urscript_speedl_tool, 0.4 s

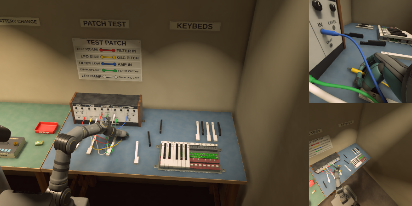R -201 1245 1387, 6 78 62, 97 10 -22, 0, tips 14 31 90, 16 47 92, 5 36 59. Base. Camera 1244, 0 58 81, 100 0 0

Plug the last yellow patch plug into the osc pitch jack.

speedl(in_tool([0.000, 0.000, 0.000, 0.00, 0.00, 0.00]), a=5)
rq_move(255)
set_thumb([-0.004, -0.016, 0.015])
set_index([-0.003, 0.013, 0.014])
set_middle([0.000, 0.000, -0.012])
set_base([0.000, 0.000, 0.000])
